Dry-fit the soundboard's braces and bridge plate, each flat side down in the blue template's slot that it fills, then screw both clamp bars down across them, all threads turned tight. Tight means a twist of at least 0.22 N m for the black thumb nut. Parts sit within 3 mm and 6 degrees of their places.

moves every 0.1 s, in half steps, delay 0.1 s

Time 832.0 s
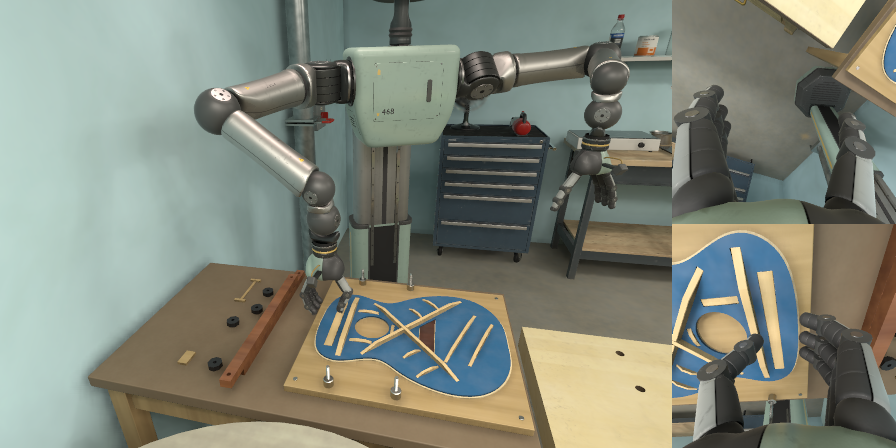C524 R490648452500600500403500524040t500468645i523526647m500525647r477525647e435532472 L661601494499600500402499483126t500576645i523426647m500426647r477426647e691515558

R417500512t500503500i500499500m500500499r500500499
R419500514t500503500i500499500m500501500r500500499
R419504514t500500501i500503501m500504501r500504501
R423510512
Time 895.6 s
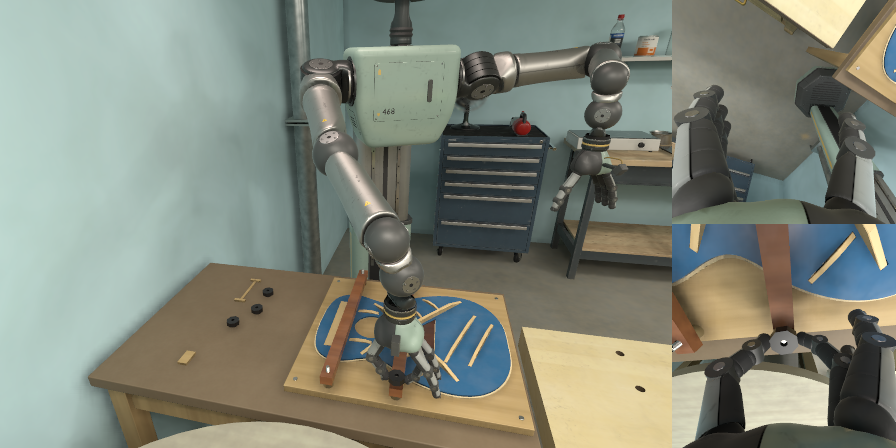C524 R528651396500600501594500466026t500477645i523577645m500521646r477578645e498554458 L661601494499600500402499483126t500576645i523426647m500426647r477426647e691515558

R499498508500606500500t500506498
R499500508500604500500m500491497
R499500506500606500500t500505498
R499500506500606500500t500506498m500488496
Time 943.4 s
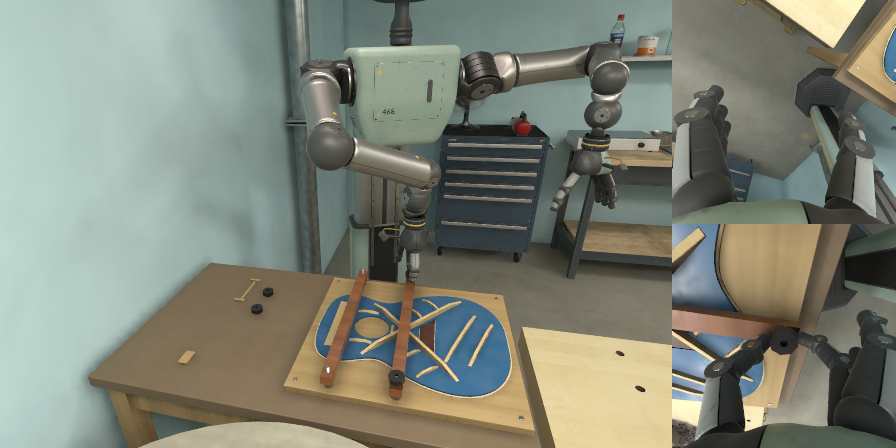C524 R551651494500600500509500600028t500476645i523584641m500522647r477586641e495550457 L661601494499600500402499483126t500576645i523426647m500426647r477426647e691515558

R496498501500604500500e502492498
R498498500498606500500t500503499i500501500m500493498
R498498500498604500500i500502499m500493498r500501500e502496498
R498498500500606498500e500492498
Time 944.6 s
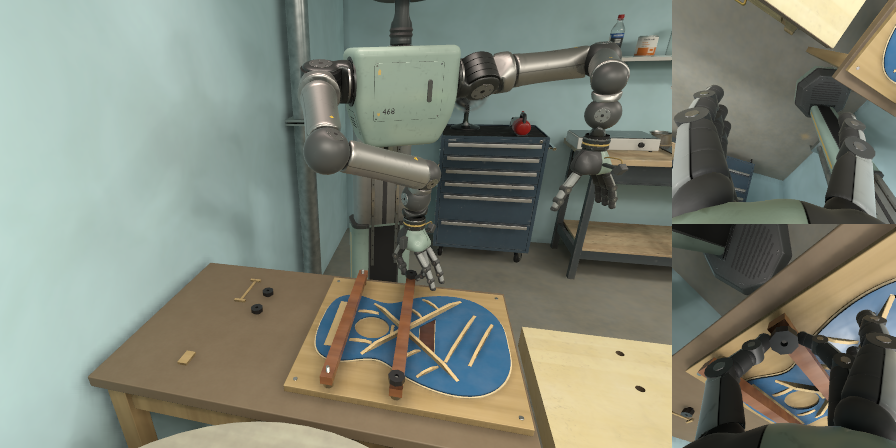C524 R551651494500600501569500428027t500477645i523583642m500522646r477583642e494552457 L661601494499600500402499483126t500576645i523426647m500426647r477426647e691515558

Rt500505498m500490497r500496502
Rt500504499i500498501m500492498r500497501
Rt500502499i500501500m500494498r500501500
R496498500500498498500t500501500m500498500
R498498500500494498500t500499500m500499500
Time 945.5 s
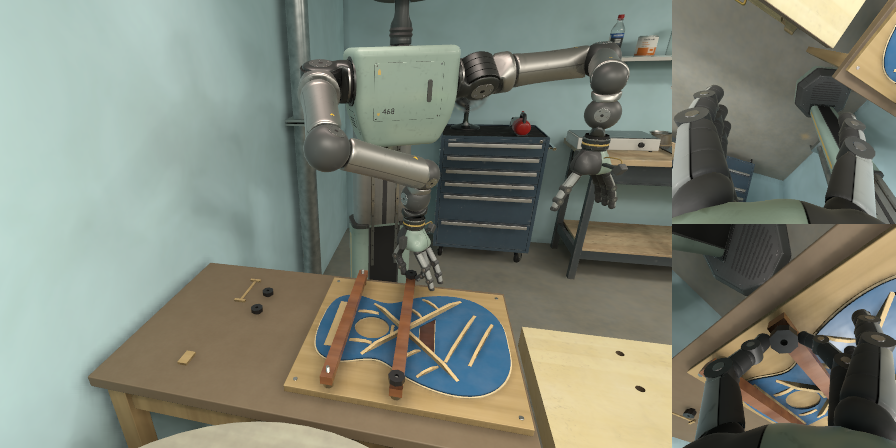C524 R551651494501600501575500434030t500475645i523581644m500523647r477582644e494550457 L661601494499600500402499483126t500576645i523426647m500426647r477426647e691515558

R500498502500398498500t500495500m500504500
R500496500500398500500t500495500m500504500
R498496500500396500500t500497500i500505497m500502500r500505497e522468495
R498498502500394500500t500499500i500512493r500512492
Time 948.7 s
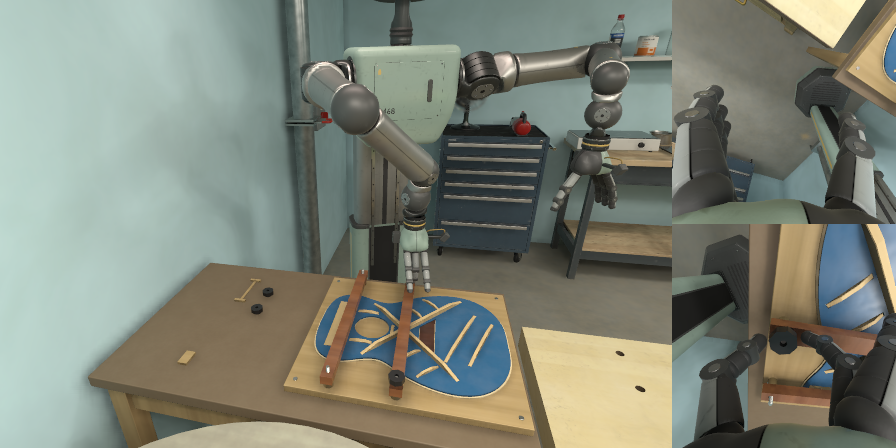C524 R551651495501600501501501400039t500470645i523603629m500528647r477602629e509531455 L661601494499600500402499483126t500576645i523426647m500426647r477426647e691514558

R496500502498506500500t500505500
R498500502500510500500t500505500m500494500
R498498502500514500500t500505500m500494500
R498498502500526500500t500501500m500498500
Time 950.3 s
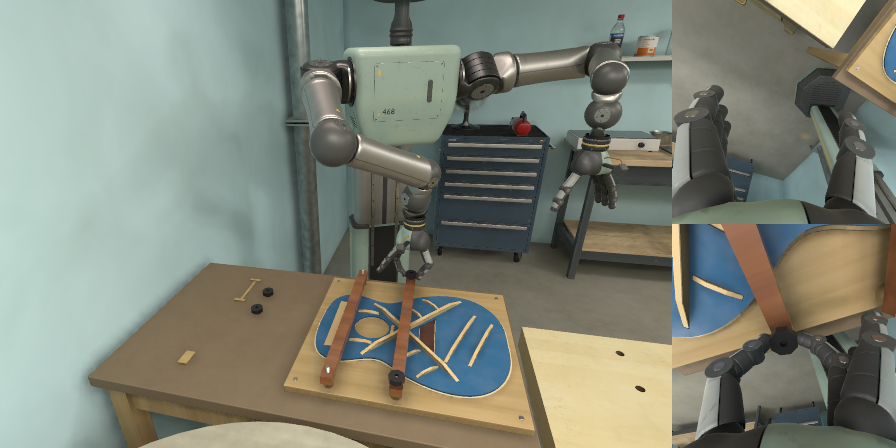C524 R551651495500600500417500555024t500478644i523588640m500520646r477585642e497548456 L661601494499600500402499483126t500576645i523426647m500426647r477426647e691515558

R496496500498608498500e494506501
R496496500498608500500e506494499
R498496500500608500500
R498496500500608500500e500494498
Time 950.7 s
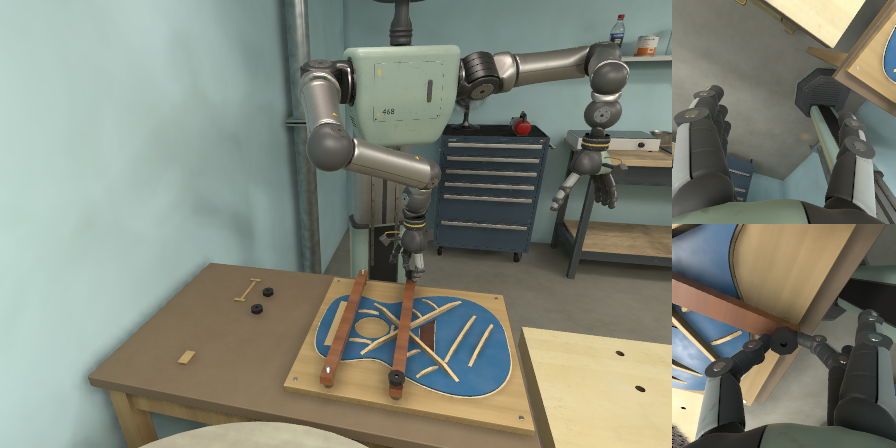C524 R551651495500600501491499600024t500478644i523586642m500520646r477579645e495551457 L661601494499600500402499483126t500576645i523426647m500426647r477426647e691514558

R496496500498610500500e506492497
R498496500498608500500e500500500
R498496500498608498500e498496498
R496496501498608498500
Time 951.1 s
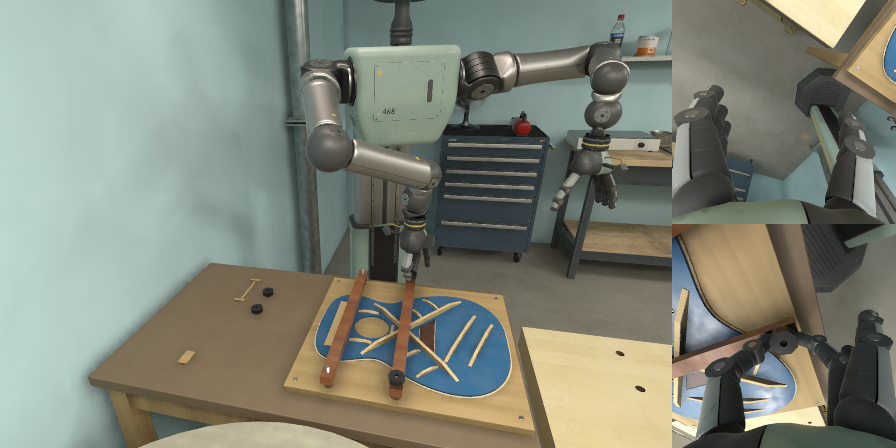C524 R551651495500600501558499582024t500478644i523586642m500520646r477579645e495551457 L661601494499600500402499483126t500576645i523426647m500426647r477426647e691514558

R498496500500594500500e496504500
R498496500500576500500e507486495
R498496500498560500500
R498496500498546500500
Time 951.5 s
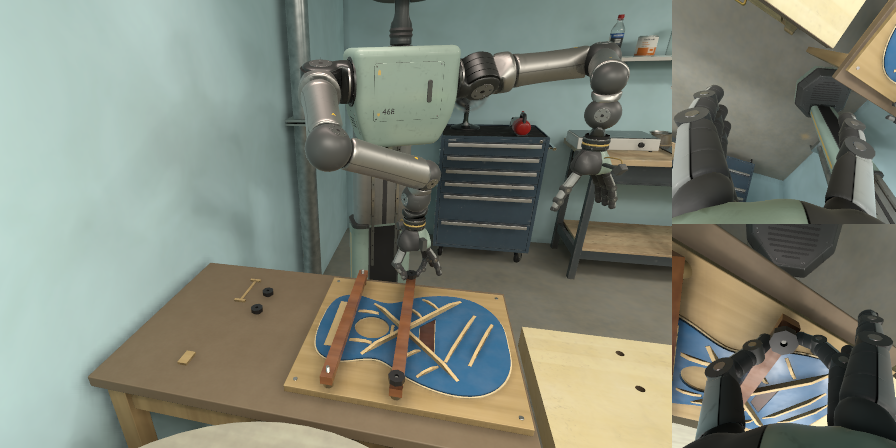C524 R551651494501600501595499532024t500478644i523586642m500520646r477579645e495550457 L661601494499600500402499483126t500576645i523426647m500426647r477426647e691515558

R496496500500528500500
R496496501500512500500
hold
hold
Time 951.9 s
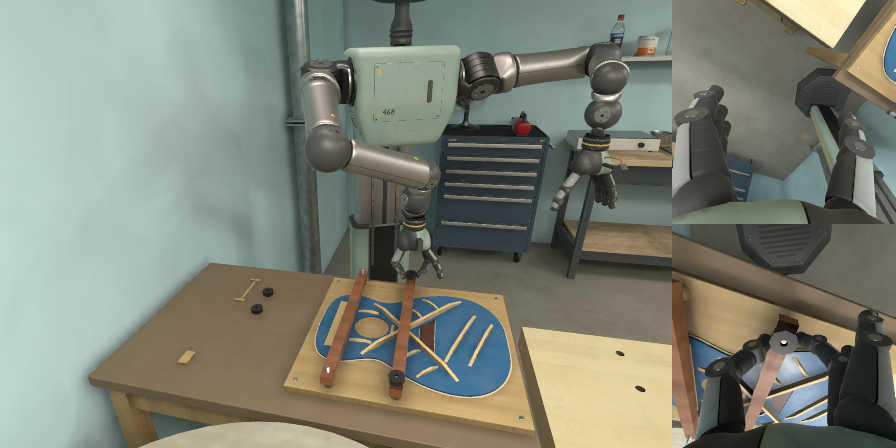C524 R551651494501600501599499517025t500478644i523586642m500520646r477579645e494551457 L661601494499600500402499483126t500576645i523426647m500426647r477426647e691515558

R496496502500526500500e502496500
R496496502500546500500
R496496502498536500500
hold
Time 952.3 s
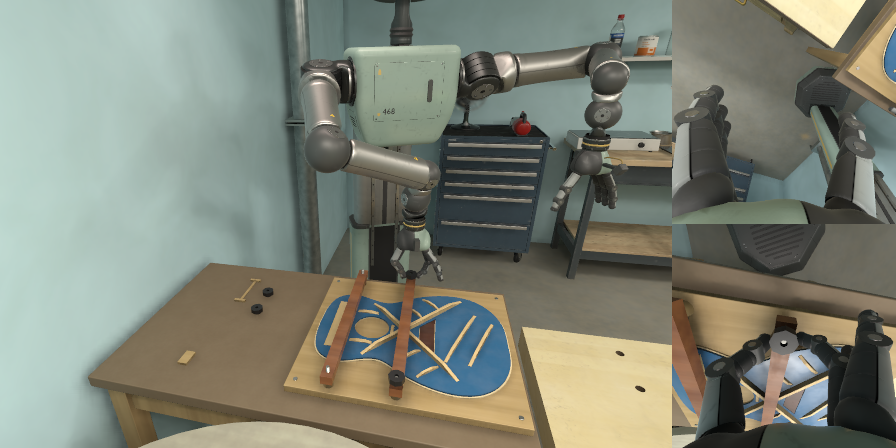C524 R551651494501600501600499498025t500478644i523586642m500520646r477579645e494551457 L661601494499600500402499483126t500576645i523426647m500426647r477426647e691515558

hold
hold
R496496502500526500500e504496500
R496496502500546500500e510486497
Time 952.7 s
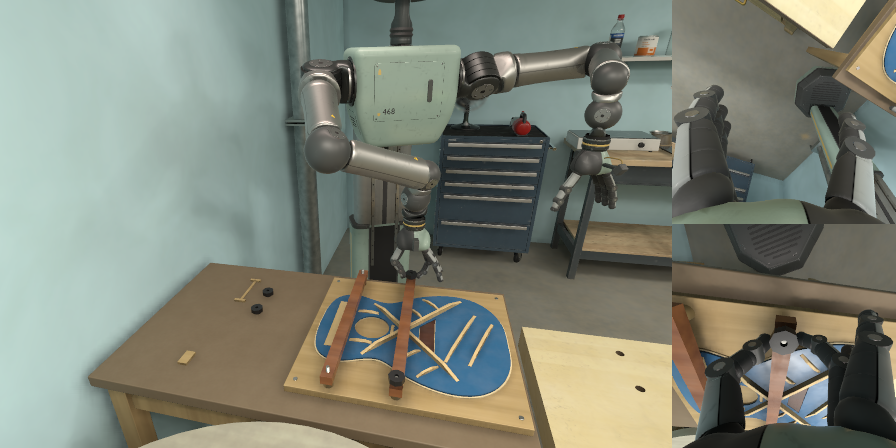C524 R551651494501600500600499495025t500478644i523586642m500520646r477579645e494551457 L661601494499600500402499483126t500576645i523426647m500426647r477426647e691515558

R498496502500538500500
hold
hold
hold
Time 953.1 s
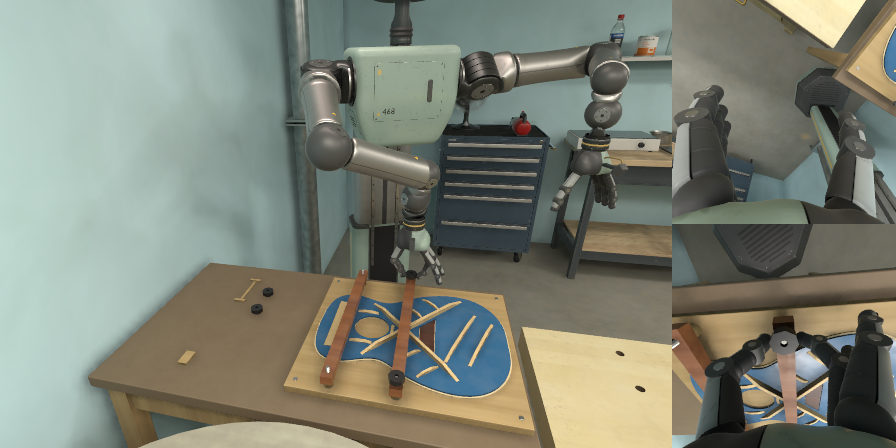C524 R551651495501600501597499477025t500478644i523586642m500521646r477579645e495550457 L661601494499600500402499483126t500576645i523426647m500426647r477426647e691515558

hold
hold
R498494502
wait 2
Rt500525489m500462480
Rt500509497m500486495
Rt500499500m500500501
Rm500501500
hold
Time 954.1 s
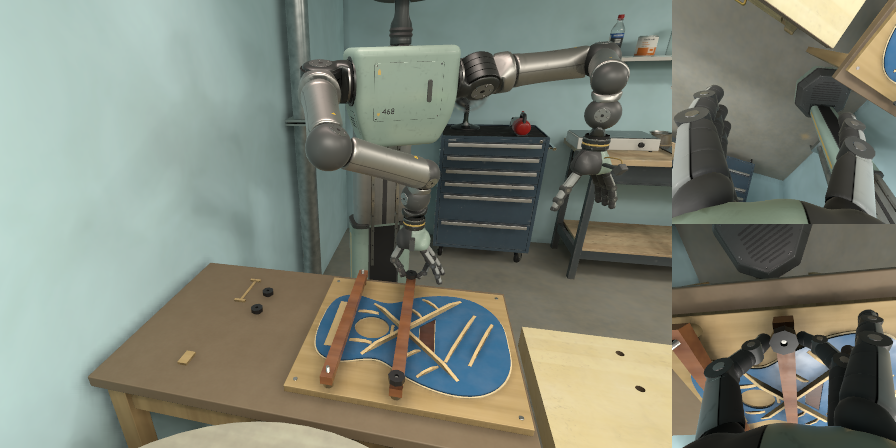C524 R551651495501600501597499476029t500476645i523586642m500522647r477579645e495550457 L661601494499600500402499483126t500576645i523426647m500426647r477426647e691515558

Rt500500499m500500499
Rt500498499m500502499
Rt500495500i500505496m500505499r500508496
Rt500494500i500508494m500506499r500514492
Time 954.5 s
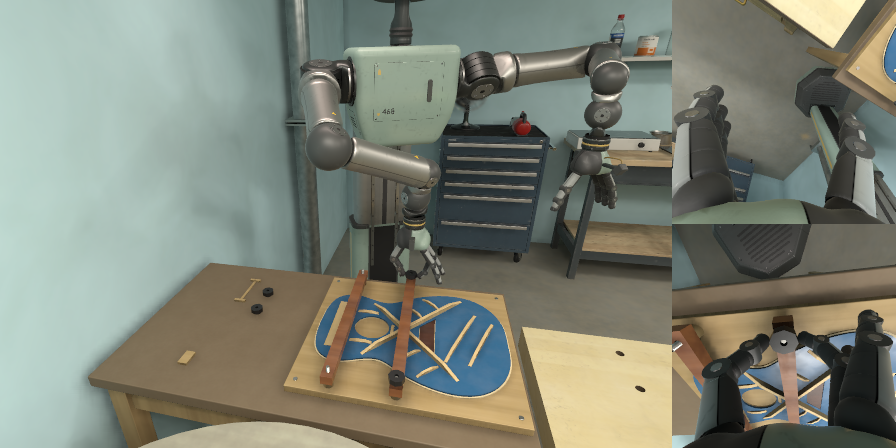C524 R552651495501600501597499475034t500473644i523587641m500525647r477580645e495550457 L661601494499600500402499483126t500576645i523426647m500426647r477426647e691515558

Rt500496500i500512491m500504500r500514492
Rt500499500i500512491m500501500r500512492
Ri500509493r500510492
Rr500508493
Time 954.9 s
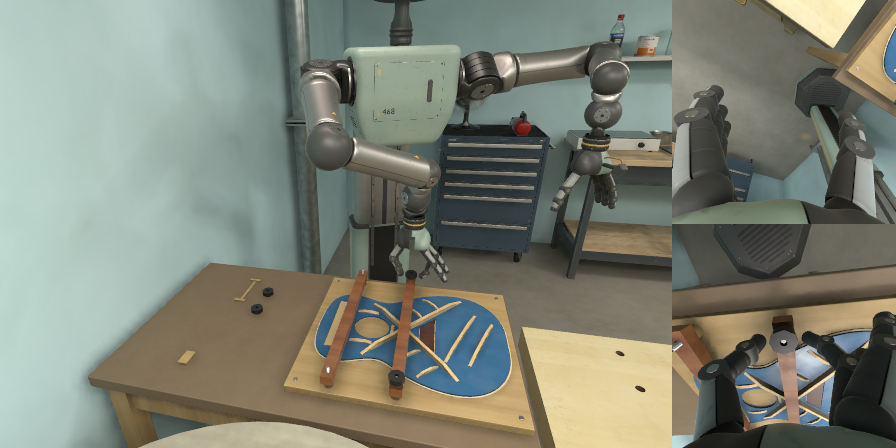C524 R552651495501600501597500475041t500470644i523598633m500528646r477594636e495550457 L661601494499600500402499483126t500576645i523426647m500426647r477426647e691515558

Ri500503497r500507494
hold
hold
hold
R496500502
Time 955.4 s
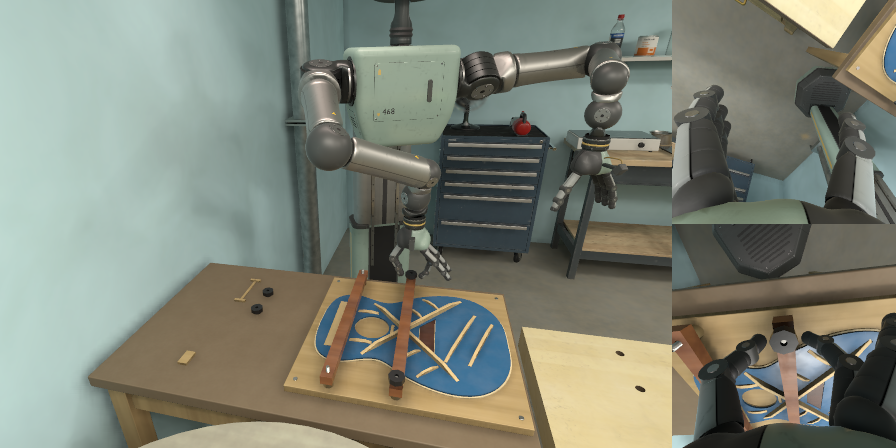C524 R552651495501600501597500475040t500470644i523602629m500528646r477602630e495550457 L661601494499600500402499483126t500576645i523426647m500426647r477426647e691515558

R496502502
hold
hold
hold
R494488503
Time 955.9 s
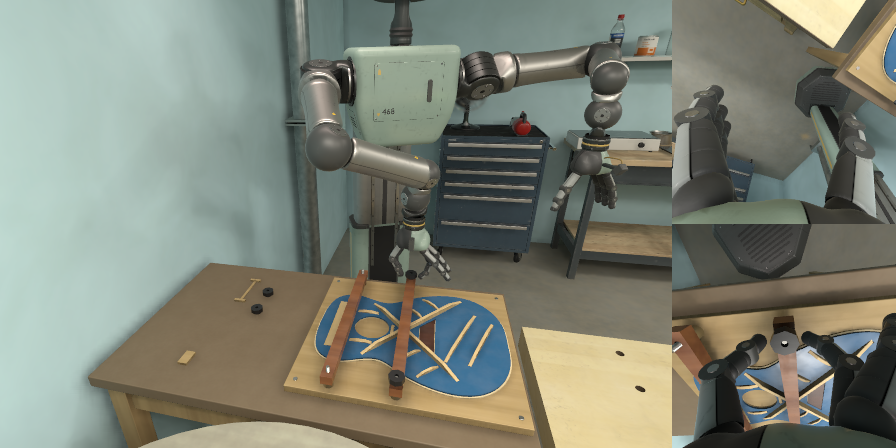C524 R551651495501600501597500475040t500470644i523602629m500528646r477602630e495550457 L661601494499600500402499483126t500576645i523426647m500426647r477426647e691515558

R486476502
R468470500500494500500e477472491
R447472497500486500500
R422478492500478500500
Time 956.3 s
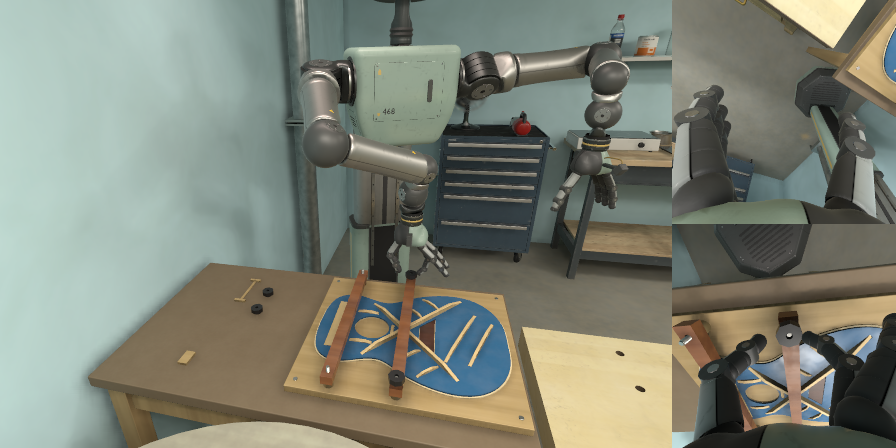C524 R549647495501600500597499476041t500470644i523602629m500529647r477602630e492547456 L661601494499600500402499483126t500576645i523426647m500426647r477426647e691515558

R408486487500470500500
R399492482500466500500
R397496481500466502500e389472514
R399498483500468502500e388470522
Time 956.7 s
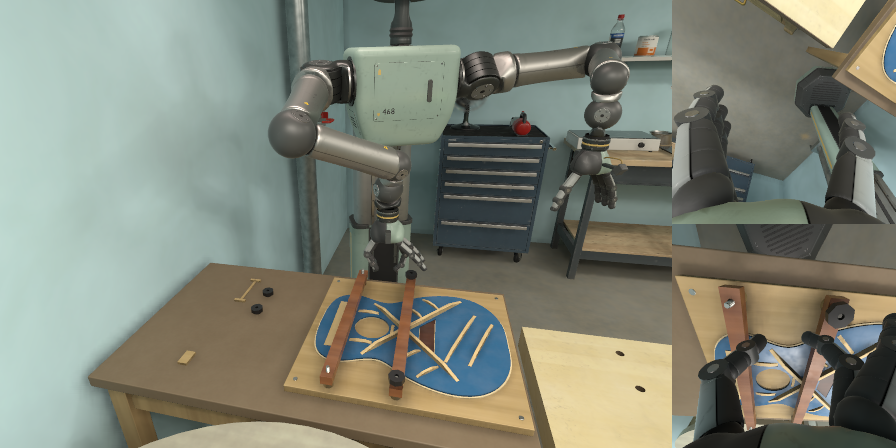C524 R530644492501600500600499497040t500470644i523602629m500528646r477602630e473541456 L661601494499600500402499483126t500576645i523426647m500426647r477426647e691515558

R401498482500468500500e386472537
R399498484500466500500e381478551
R398498489502466500500e370490571
R395500495502466500500e374494586
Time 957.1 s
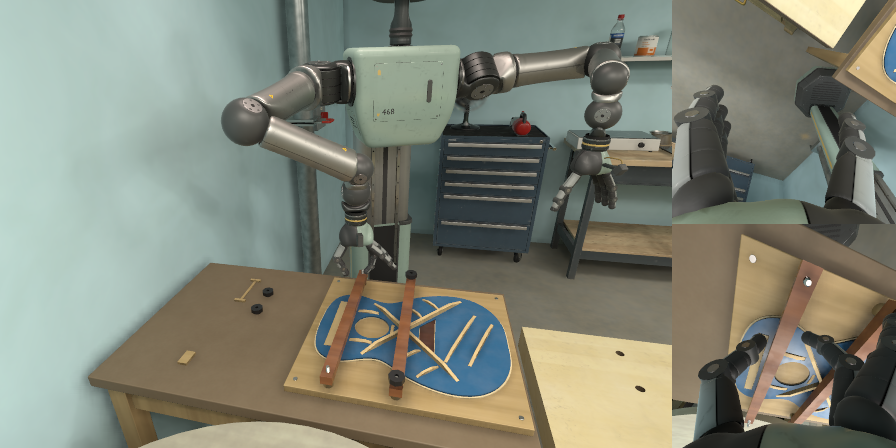C524 R509644487500600500598499521040t500470644i523602629m500528646r477602630e448536463 L661601494499600500402499483126t500576645i523426647m500426647r477426647e691515558

R398500507500466500500e383502599
R407504530498466500500
R417510549498466500500
R415520547500466502500e425500606
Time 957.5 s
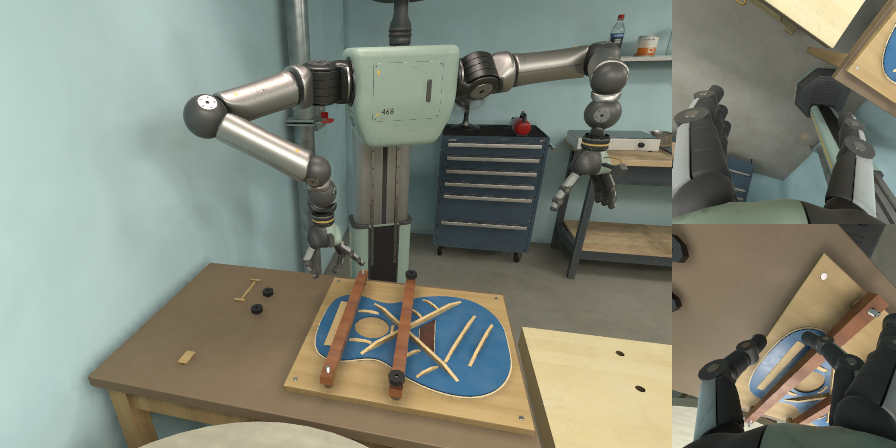C524 R486644490501600500588499547040t500470644i523602629m500528646r477602630e418535489 L660601494499600500402499483126t500576645i523426647m500426647r477426647e691515558

R411530533500466502500
R408534520500468500500
R406534510500468498500
R414532505500470500500
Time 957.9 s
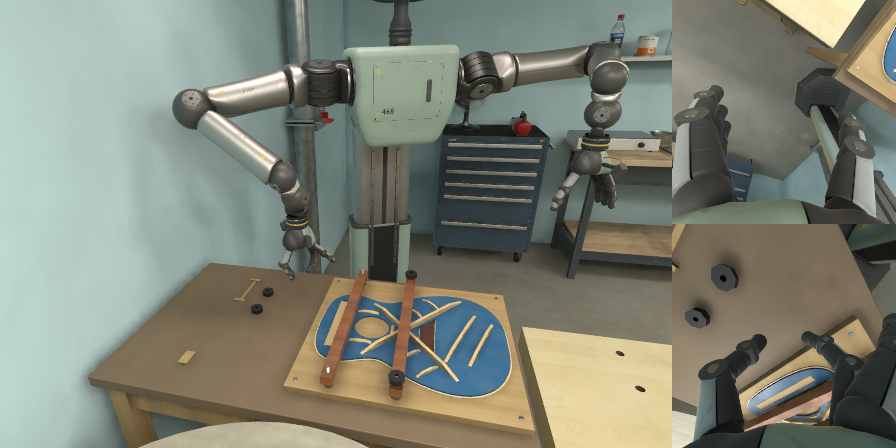C524 R467651496500600501574499567040t500470644i523602629m500528646r477602630e406533512 L661601494499600500402499483126t500576645i523426647m500426647r477426647e691515558

R422530504500472500500
R438524504498476500500
R446520503498480500500
R460514503500486500500
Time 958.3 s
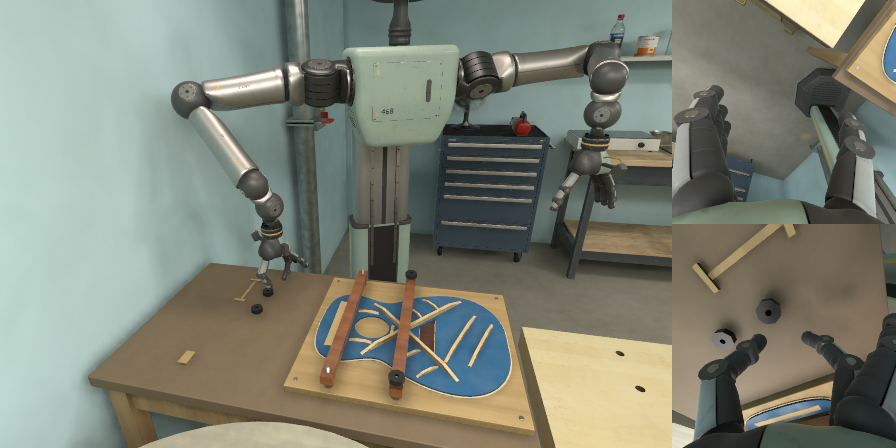C524 R451657496500600500560500580040t500470644i523602629m500528646r477602630e404530521 L660601494500600500402499483126t500576645i523426647m500426647r477426647e691514558

R470510504500492500500
R484504502
hold
hold
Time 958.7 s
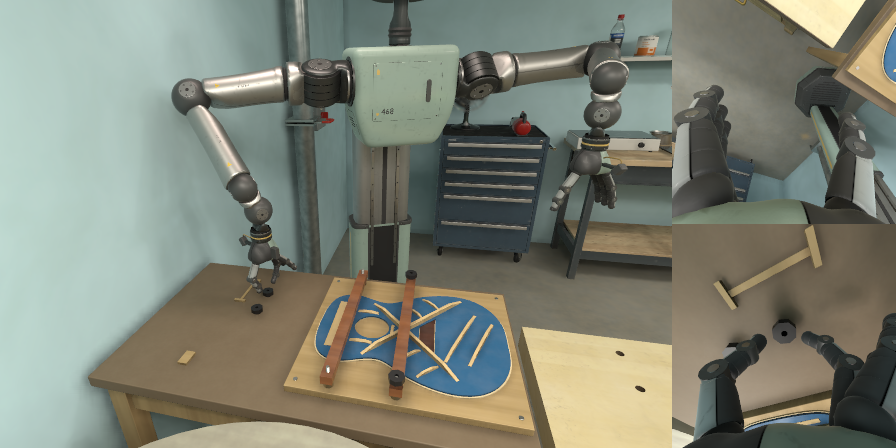C524 R446659496500600500556500583040t500470644i523602629m500528646r477602630e403529522 L660601494500600500402500483126t500576645i523426647m500426647r477426647e691514558

hold
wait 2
R502500502
R504500501
hold
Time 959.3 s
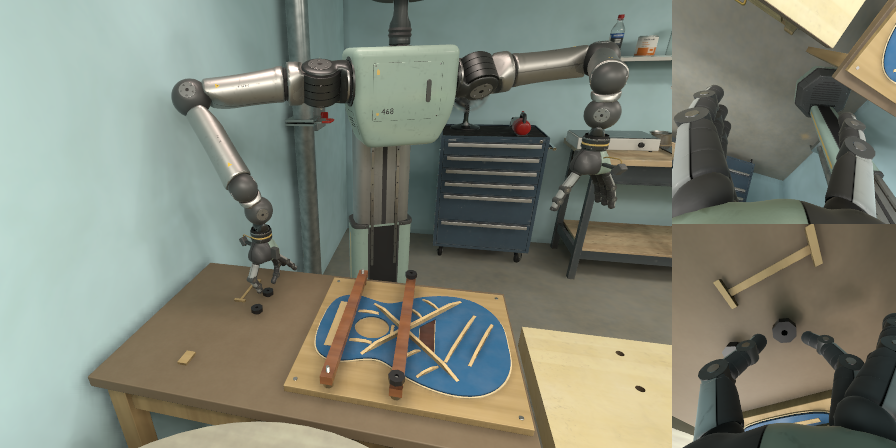C524 R446659496500600500556500583040t500470644i523602629m500528646r477602630e403529522 L660601494500600500402500483126t500576645i523426647m500426647r477426647e691514558

hold
hold
R498508502
R498516502
R498518502
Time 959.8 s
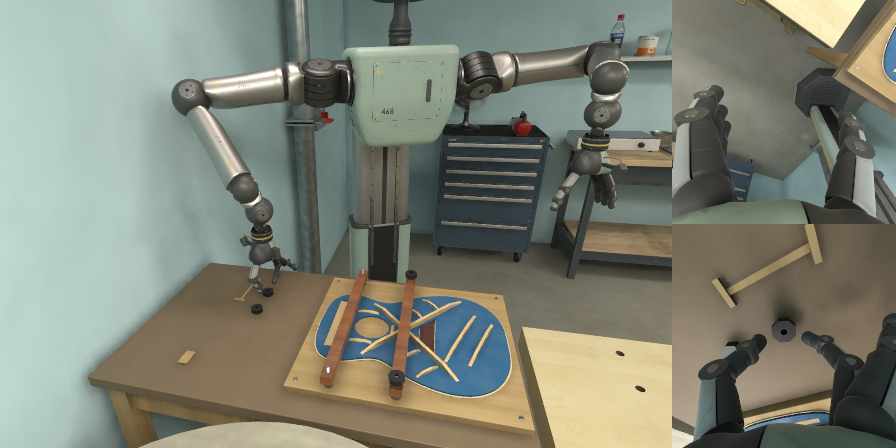C524 R446660496500600500556500583040t500470644i523602629m500528646r477602630e403530521 L660601494500600500402499483126t500576645i523426647m500426647r477426647e691514558

R500518502500500498500
R500516502
R500512502
hold
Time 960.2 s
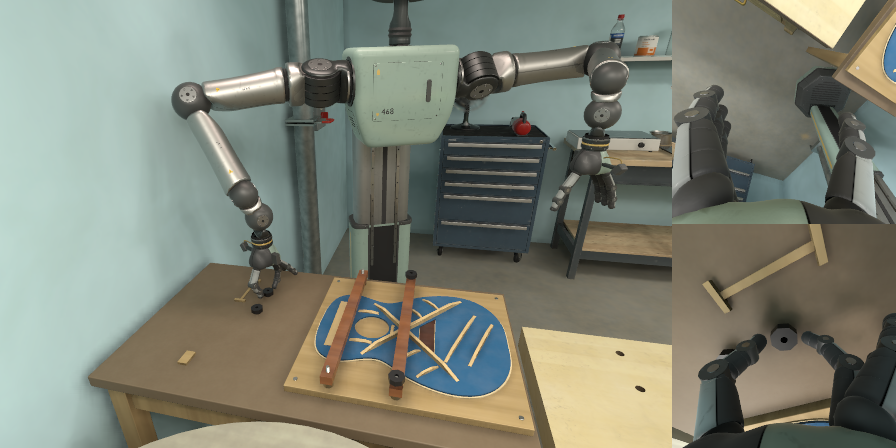C524 R446664496501600500556499583040t500470644i523602629m500528646r477602630e404531518 L660601494500600500402500483126t500576645i523426647m500426647r477426647e691514558

hold
hold
Rt500503500m500497500
Rt500504500m500495500
hold
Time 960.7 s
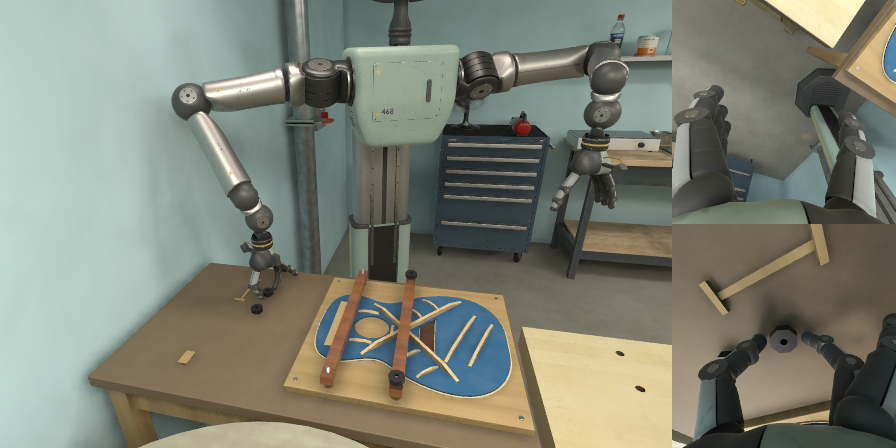C524 R446665496501600500556499583039t500471644i523602629m500528646r477602630e404532518 L660601494500600500402499483126t500576645i523426647m500426647r477426647e691514558

Rt500504500m500496500
Rt500504500m500496500
hold
Rm500495499
Rt500510497i500497503m500484494r500496503
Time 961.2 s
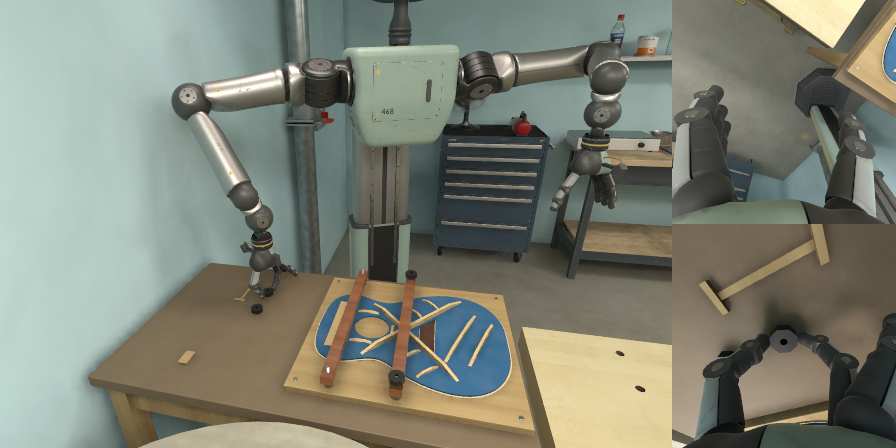C524 R446665496501600500556499583029t500475645i523602629m500522647r477602630e404532518 L660601494500600500402500483126t500576645i523426647m500426647r477426647e691514558

Rt500517494i500495504m500473488r500494505
Rt500520492i500494505m500471486r500494505
Rt500521492i500494505m500471487r500494505
Ri500494505r500494505
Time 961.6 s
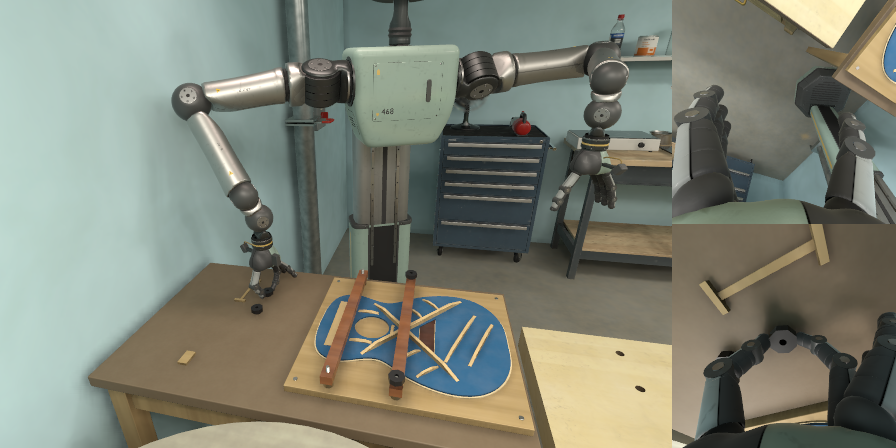C524 R446665496501600500556499583025t500477644i523598632m500520645r477597633e404532518 L660601494500600500402500483126t500576645i523426647m500426647r477426647e691514558

Ri500493505r500493505
Ri500493505r500493504
Ri500493504r500493504
R502494502i500493504r500493504
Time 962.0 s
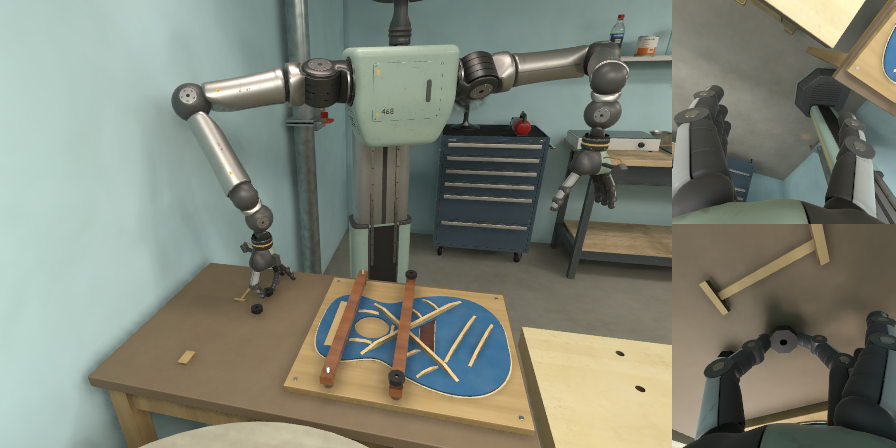C524 R446665496501600500556499583025t500477644i523591638m500520646r477590639e404532518 L660601494500600500402500483126t500576645i523426647m500426647r477426647e691514558

R506484503i500493504r500493504
R512474502500492500500i500493504r500493504
R523464503500476500500i500493504
R531462504500460500500
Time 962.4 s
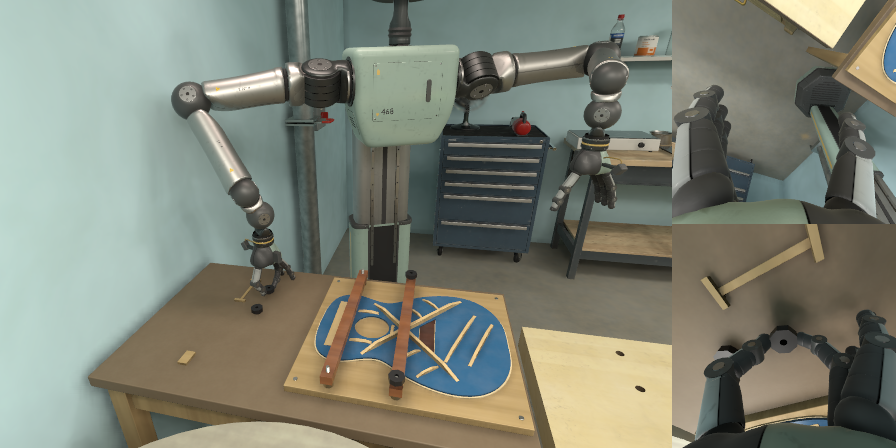C524 R448662496501600500554499584025t500477644i523583642m500520646r477582643e404531519 L660601494500600500402500483126t500576645i523426647m500426647r477426647e691514558

R535462504500444500500
R535464504500434500500
R538466501500428502500
R540470501500430502500
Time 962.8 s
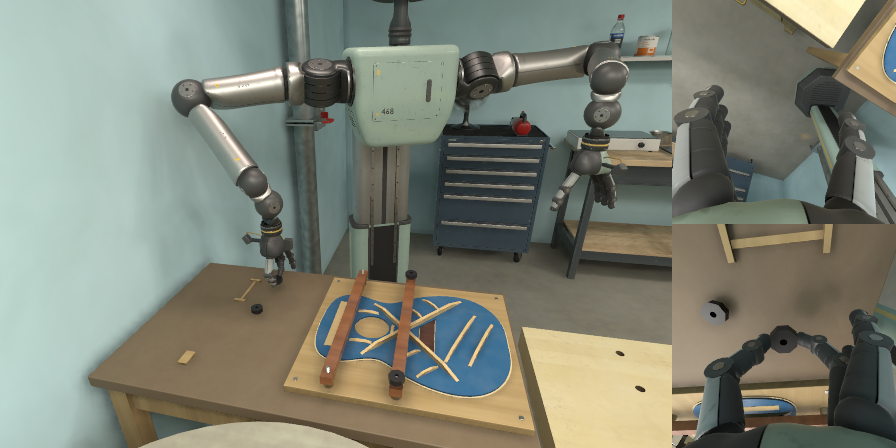C524 R455654497501600500518500598025t500477644i523579645m500520646r477580645e404530520 L660601494500600500402500483126t500576645i523426647m500426647r477426647e691514558

R544472496500430500500
R546478494500430500500
R545484492500430500500
R547486490500430500500
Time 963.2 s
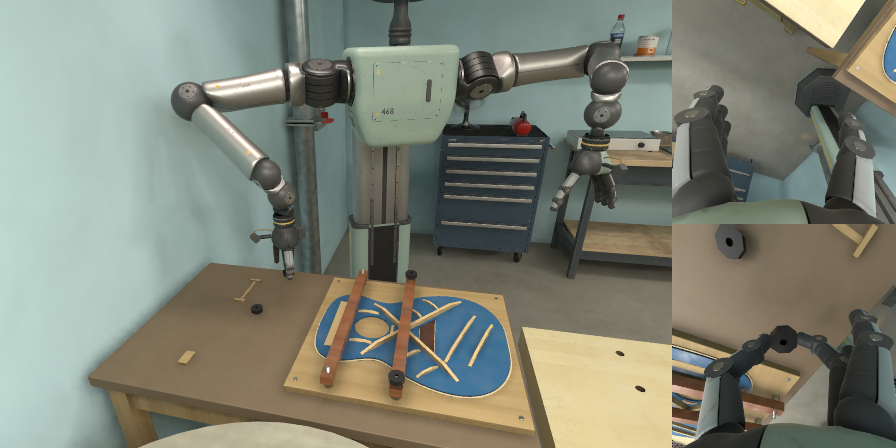C524 R465648496500600500459500591025t500477644i523579645m500520646r477579645e406532512 L660601494500600500402500483126t500576645i523426647m500426647r477426647e691514558

R547488486500432500500
R548492484500430500500e526514436
R548496484500430500500e534512431
R549498486500430500500
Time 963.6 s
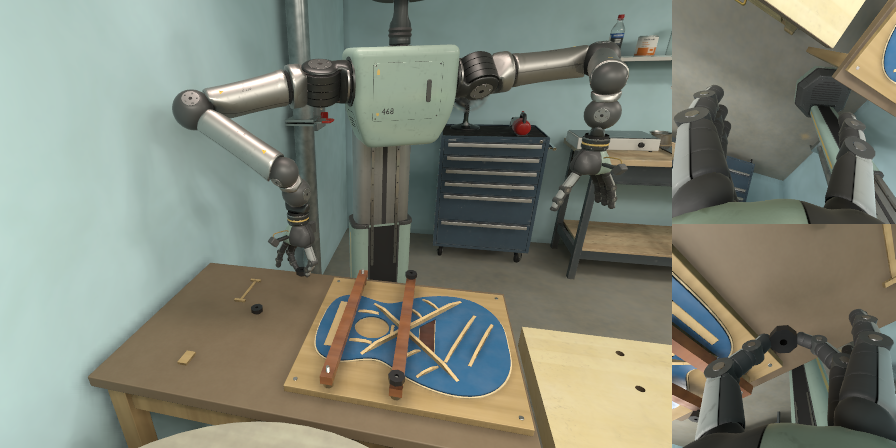C524 R474646493500600500423500564025t500477644i523578645m500520646r477579645e410535503 L660601494500600500402500483126t500576645i523426647m500426647r477426647e691515558

R547500488500432500500
R547498488500432500500
R547498492500432500500
R550500496500432500500
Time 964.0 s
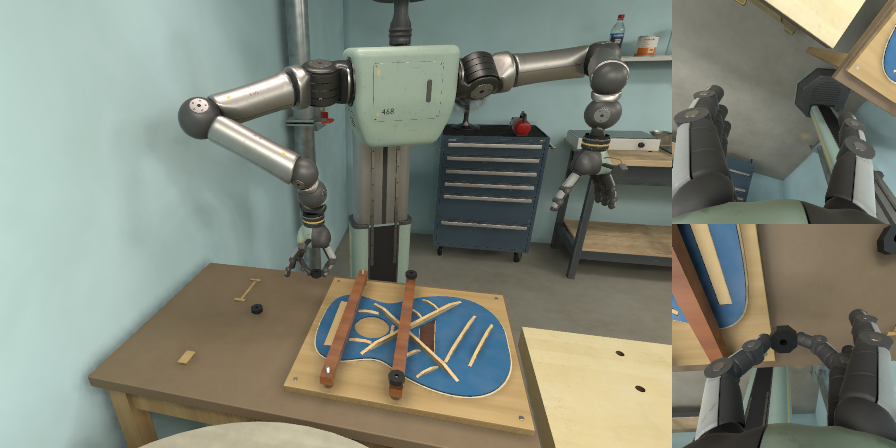C524 R486645490500600500400500510025t500477644i523578645m500520646r477579645e421539487 L661601494500600500402499483126t500576645i523426647m500426647r477426647e691515558

R549500502500430500500
R547500506500432500500e554508447
R548498512500432500500
R547498518500432500500
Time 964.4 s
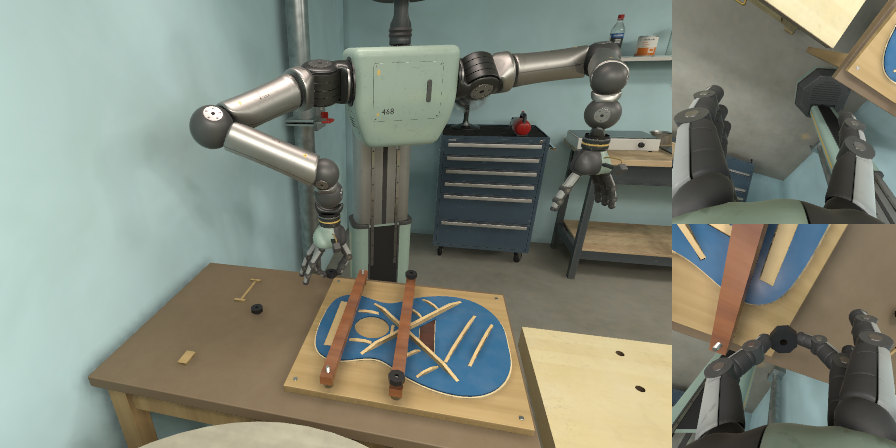C524 R496646490500600500407500464025t500477644i523578645m500520646r477579645e429542478 L661601494500600500402500483126t500576645i523426647m500426647r477426647e691515558

R545500525502430500500
R542500527502430500500
R540500529500430500500
R538500529500434500500
